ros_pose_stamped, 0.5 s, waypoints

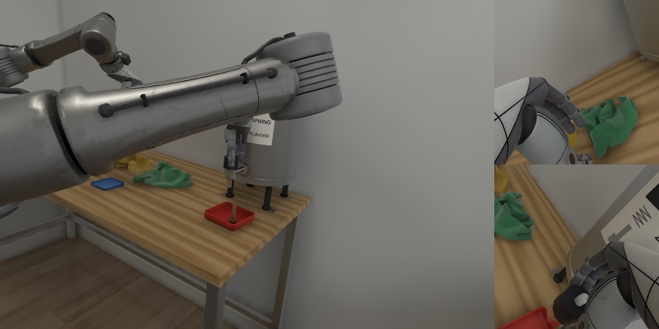R 712 -80 981, 0 0 -100, 83 56 0, 52, tips 13 16 134, 25 85 135, 7 85 135, -11 86 132. L 601 243 1072, 0 0 -100, -97 -26 0, 36, tips 14 -25 134, 25 -76 135, 6 -77 135, -11 -77 131. Camera 39 -595 1226, 79 54 -29, 58 -81 10
right_pose: {position: {x: 0.7123, y: -0.0802, z: 0.9805}, orientation: {x: 0.468, y: 0.884, z: 0.000, w: 0.002}}
right_gripper: {position: 0.0521}
right_thumb: {thumb_x: 0.0130, thumb_y: 0.0164, thumb_z: 0.1340}
right_index: {index_x: 0.0251, index_y: 0.0847, index_z: 0.1352}
right_middle: {middle_x: 0.0067, middle_y: 0.0847, middle_z: 0.1352}
right_ring: {ring_x: -0.0110, ring_y: 0.0856, ring_z: 0.1316}
left_pose: {position: {x: 0.6013, y: 0.2425, z: 1.0722}, orientation: {x: -0.793, y: 0.609, z: -0.001, w: 0.000}}
left_gripper: {position: 0.0358}
left_thumb: {thumb_x: 0.0143, thumb_y: -0.0246, thumb_z: 0.1340}
left_index: {index_x: 0.0252, index_y: -0.0764, index_z: 0.1352}
left_middle: {middle_x: 0.0063, middle_y: -0.0768, middle_z: 0.1355}
left_ring: {ring_x: -0.0111, ring_y: -0.0771, ring_z: 0.1315}

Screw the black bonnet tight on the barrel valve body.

right_pose: {position: {x: 0.7123, y: -0.0804, z: 0.9801}, orientation: {x: 0.474, y: 0.881, z: -0.001, w: 0.000}}
right_gripper: {position: 0.0242}
right_thumb: {thumb_x: 0.0146, thumb_y: 0.0264, thumb_z: 0.1340}
right_index: {index_x: 0.0251, index_y: 0.0745, index_z: 0.1353}
right_middle: {middle_x: 0.0066, middle_y: 0.0763, middle_z: 0.1352}
right_ring: {ring_x: -0.0110, ring_y: 0.0756, ring_z: 0.1317}
left_pose: {position: {x: 0.6014, y: 0.2422, z: 1.0722}, orientation: {x: -0.793, y: 0.609, z: -0.001, w: 0.000}}
left_gripper: {position: 0.0361}
left_thumb: {thumb_x: 0.0145, thumb_y: -0.0245, thumb_z: 0.1338}
left_middle: {middle_x: 0.0063, middle_y: -0.0771, middle_z: 0.1348}
left_ring: {ring_x: -0.0111, ring_y: -0.0766, ring_z: 0.1314}
